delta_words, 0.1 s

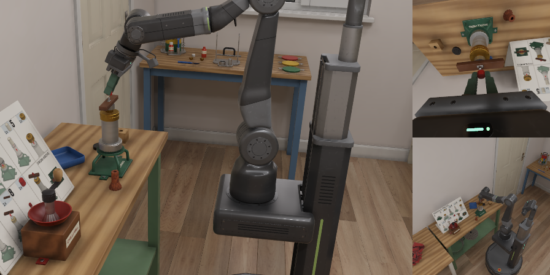R -273 468 1446, -41 91 7, -15 0 -99, 17. Base. Camera 737, 2 39 92, 100 -5 0

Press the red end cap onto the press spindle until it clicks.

R right 0 close 17 B500500500
